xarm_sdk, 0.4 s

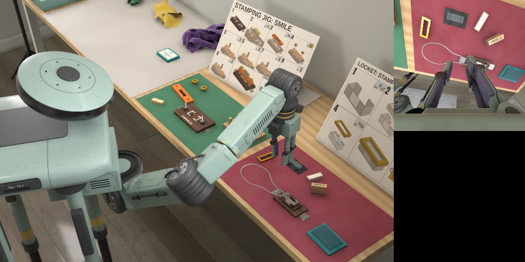R 694 -78 127, -1 0 -100, 60 -80 -1, 30. Base. Camera 294 -1256 1199, 10 78 -62, 98 -18 -6
arm.set_servo_cartesian([693.8, -77.6, 126.9, -179.7, 0.1, 37.1])
arm.set_gripper_position(215)
base.move(0.0, 0.0, 0.0)

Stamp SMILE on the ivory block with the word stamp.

arm.set_servo_cartesian([751.1, -113.7, 109.4, -179.9, -0.2, -4.2])
base.move(-0.2, 0.1, 0.0)
